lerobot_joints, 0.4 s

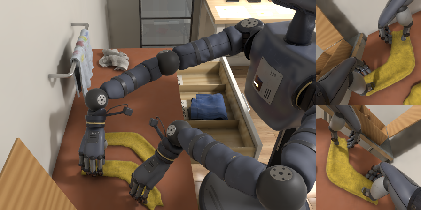R joints 77 2 -71 36 95 -61 -47, 688 39 773, 1 3 -100, 31 95 4, 30, tips 15 24 124, 21 69 125, 4 70 125, -13 70 122, -28 71 109. L joints 92 38 -106 109 47 -80 100, 570 160 773, 4 1 -100, -94 -34 -4, 29, tips 15 -25 124, 21 -69 125, 4 -69 125, -13 -70 121, -28 -72 109. Torso joints 537. Base. Camera 671 697 1550, -20 -75 -63, -97 25 0
{"right_j1.pos": 77.2, "right_j2.pos": 2.4, "right_j3.pos": -71.3, "right_j4.pos": 36.4, "right_j5.pos": 95.5, "right_j6.pos": -61.3, "right_j7.pos": -47.3, "right_grip.pos": 32, "right_thumb_x.pos": 15.2, "right_thumb_y.pos": 24.0, "right_thumb_z.pos": 124.3, "right_index_x.pos": 20.7, "right_index_y.pos": 69.1, "right_index_z.pos": 125.0, "right_middle_x.pos": 3.8, "right_middle_y.pos": 69.7, "right_middle_z.pos": 125.3, "right_ring_x.pos": -12.5, "right_ring_y.pos": 69.8, "right_ring_z.pos": 121.5, "right_little_x.pos": -28.0, "right_little_y.pos": 71.4, "right_little_z.pos": 109.1, "left_j1.pos": 91.9, "left_j2.pos": 38.1, "left_j3.pos": -105.6, "left_j4.pos": 108.7, "left_j5.pos": 46.7, "left_j6.pos": -79.5, "left_j7.pos": 99.9, "left_grip.pos": 31, "left_thumb_x.pos": 14.9, "left_thumb_y.pos": -24.5, "left_thumb_z.pos": 124.3, "left_index_x.pos": 20.9, "left_index_y.pos": -68.7, "left_index_z.pos": 125.0, "left_middle_x.pos": 4.0, "left_middle_y.pos": -69.1, "left_middle_z.pos": 125.0, "left_ring_x.pos": -12.8, "left_ring_y.pos": -69.8, "left_ring_z.pos": 121.2, "left_little_x.pos": -27.9, "left_little_y.pos": -71.8, "left_little_z.pos": 108.8, "t1.pos": 537.3, "forward.pos": 0.0, "left.pos": 0.0, "turn_left.pos": 0.0}

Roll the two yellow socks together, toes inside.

{"right_j1.pos": 76.9, "right_j2.pos": 2.6, "right_j3.pos": -71.2, "right_j4.pos": 36.8, "right_j5.pos": 95.3, "right_j6.pos": -60.8, "right_j7.pos": -47.1, "right_grip.pos": 32, "right_thumb_x.pos": 15.1, "right_thumb_y.pos": 23.8, "right_thumb_z.pos": 124.3, "right_index_x.pos": 20.7, "right_index_y.pos": 68.9, "right_index_z.pos": 125.0, "right_middle_x.pos": 3.7, "right_middle_y.pos": 69.6, "right_middle_z.pos": 125.3, "right_ring_x.pos": -12.9, "right_ring_y.pos": 69.8, "right_ring_z.pos": 121.2, "right_little_x.pos": -28.0, "right_little_y.pos": 71.5, "right_little_z.pos": 109.1, "left_j1.pos": 91.6, "left_j2.pos": 37.8, "left_j3.pos": -105.7, "left_j4.pos": 108.6, "left_j5.pos": 46.4, "left_j6.pos": -79.4, "left_j7.pos": 100.2, "left_grip.pos": 30, "left_thumb_x.pos": 15.1, "left_thumb_y.pos": -24.6, "left_thumb_z.pos": 124.3, "left_index_x.pos": 20.8, "left_index_y.pos": -68.8, "left_index_z.pos": 125.0, "left_middle_x.pos": 4.0, "left_middle_y.pos": -68.9, "left_middle_z.pos": 125.0, "left_ring_x.pos": -12.8, "left_ring_y.pos": -69.8, "left_ring_z.pos": 121.2, "left_little_x.pos": -27.8, "left_little_y.pos": -72.0, "left_little_z.pos": 108.8, "t1.pos": 537.3, "forward.pos": 0.0, "left.pos": 0.0, "turn_left.pos": 0.0}
